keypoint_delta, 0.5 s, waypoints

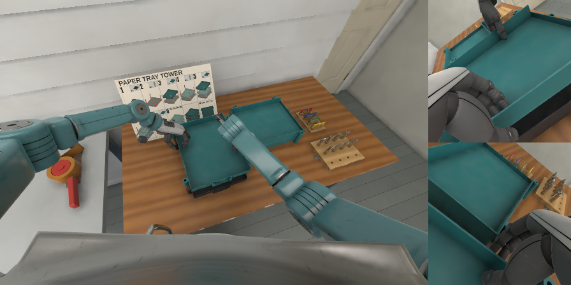R 105 609 381, -21 97 7, 92 18 35, 26, tips 15 26 125, 24 67 126, 6 67 125. L -148 605 390, 3 99 -15, -94 -2 -33, 26, tips 16 -27 124, 24 -67 125, 6 -67 125. Base. Camera 717, 0 83 56, 100 0 0

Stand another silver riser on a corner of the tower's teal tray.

R500488500496499499504501502t500499500i500502500m500502500 L500489499496500498504500501t500501500i500498501m500498500 B500500500
